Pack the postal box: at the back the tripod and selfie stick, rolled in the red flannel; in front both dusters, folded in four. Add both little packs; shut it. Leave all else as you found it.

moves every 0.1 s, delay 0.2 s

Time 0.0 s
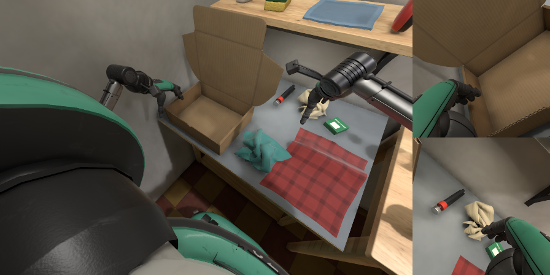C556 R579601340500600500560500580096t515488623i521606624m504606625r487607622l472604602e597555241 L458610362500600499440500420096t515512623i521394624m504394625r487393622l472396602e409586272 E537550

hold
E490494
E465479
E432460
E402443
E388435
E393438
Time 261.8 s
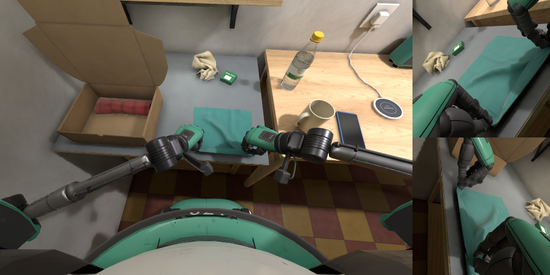C563 R538628300494600505424493565000t515543621i518555626m505541622r487547621l472549609e626550240 L494628304503600507456507411000t513457625i523453625m505449626r487453622l472451610e403586245 E500555

hold
hold
R500495503 L500495503
R499489505 L500489506
R499487506 L500487508
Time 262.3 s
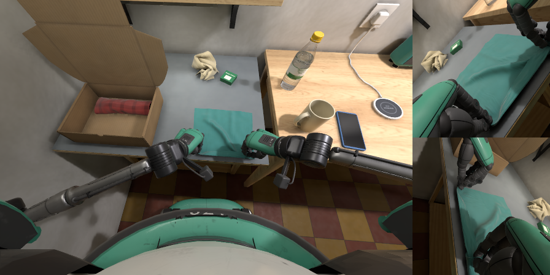C563 R538629299494600505424493565000t515543621i518555626m505541622r487547621l472549609e626550240 L494629302503600506456507411000t513457625i523453625m505449626r487453622l472451610e402586243 E500555

R500487507 L500488508
R500488508 L500488508
R500488509e500495506 L500488508
R500489508 L500488509
R500489509 L500489510
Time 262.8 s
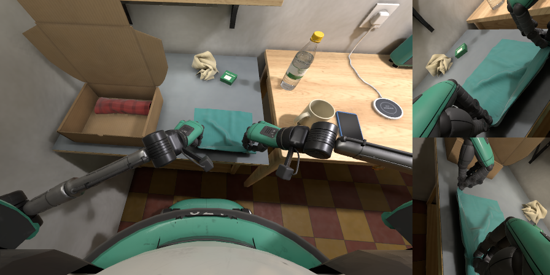C563 R538622303494600505424493565000t515543621i518555626m505541622r487547621l472549609e627548241 L494623306503600506456507411000t513457625i523453625m505449626r487453622l472451610e403585247 E500555

R500490509 L500490510
R500491510 L500491510
R500491511500499499500 L500491511e501496511
R500491511 L500491511
R500491512500500500500 L500491512
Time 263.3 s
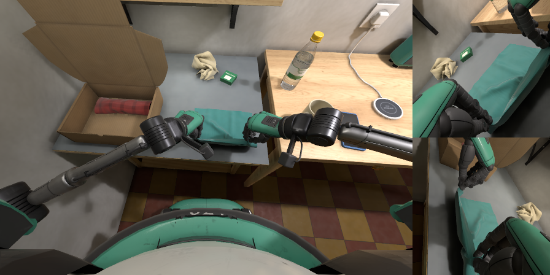C563 R538617308495600505424493565000t515543621i518555626m505541622r487547621l472549609e627547243 L494618312503600506456507411000t513457625i523453625m505449626r487453622l472451610e404585251 E500555

R500492512 L500491513
R500491513 L500491513
R500492514 L500492514
R500493515 L500493514
R500494514 L500494514
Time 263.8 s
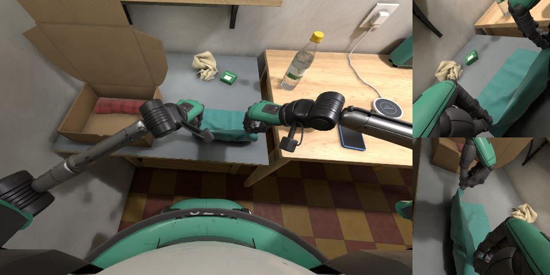C563 R538612314495600504424493564000t515543621i518555626m505541622r487547621l472549609e625548246 L494613318503600506456507411000t513457625i523453625m505449626r487453622l472451610e406584256 E500555

R501496514 L500496514
R501497515 L500497515
R500499515 L500499515
R500501515 L500501515
R501504516 L500503516
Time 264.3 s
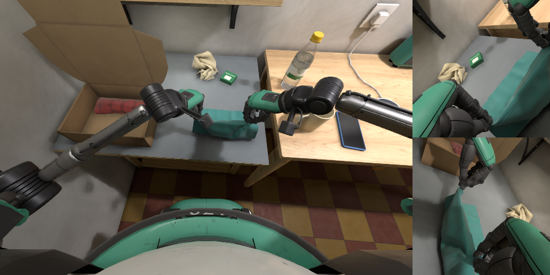C563 R538610322495600504424493564000t515543621i518555626m505541622r487547621l472549609e624551250 L494611326503600506456507411000t513457625i523453625m505449626r487453622l472451610e408583261 E500555

R501506517 L500505516
R500508516 L500507516
R500508516 L500508516
R500508515 L500509515
R501508514 L501509514
